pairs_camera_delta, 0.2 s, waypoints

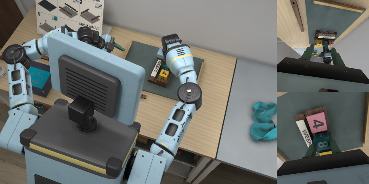R 154 -134 1440, 2 47 88, 92 34 -21, 39. L -88 -181 1337, 71 31 63, 26 -95 19, 56. Base. Camera 1295, -2 -47 -88

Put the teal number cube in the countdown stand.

R: position x=+0 y=+3 z=+5 grip=-39 | L: rotation rx=+0.0 ry=+0.0 rz=-0.2 | base forward=+0 left=+0 turn_left=+0.0
